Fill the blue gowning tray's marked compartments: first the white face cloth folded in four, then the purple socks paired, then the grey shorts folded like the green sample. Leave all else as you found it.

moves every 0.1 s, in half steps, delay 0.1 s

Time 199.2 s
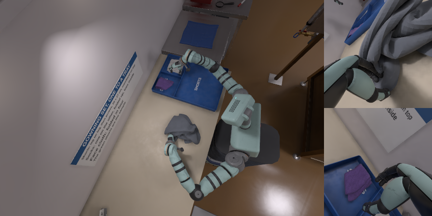C566 R505753438500600500401500517049t512509604i518570605m503571605e582757447 L492797313500600501511501401023t513479604i518443606m504444605e529763227

Lt500496500i500506500m500505500
Lt500496500i500506500m500505500
Lt500496500i500507499m500505500
Lt500495500i500507499m500505500
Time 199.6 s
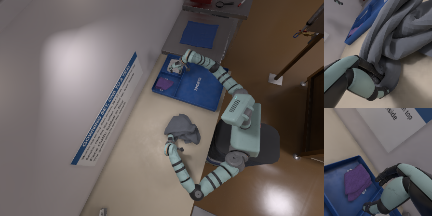C566 R505753438500600500401500517049t512509604i518570605m503571605e582757447 L492797313500600501511501401013t513475605i518449606m504449605e529763227

Lt500495500i500507500m500505500
Lt500494500i500506500m500505500
Lt500493499i500503499m500505500
Lt500496499i500501499m500505500
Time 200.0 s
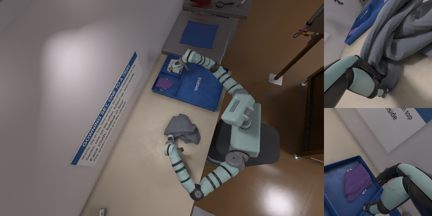C566 R505753438500600500401500517049t512509604i518570605m503571605e582757447 L492797313500600501511501401008t513474606i518452606m504454606e529763227

Lt500497499m500506500
Lt501491498i499506499m500502499
Lt503475491i499516494m500507496
Lt505461479i498525486m501512492
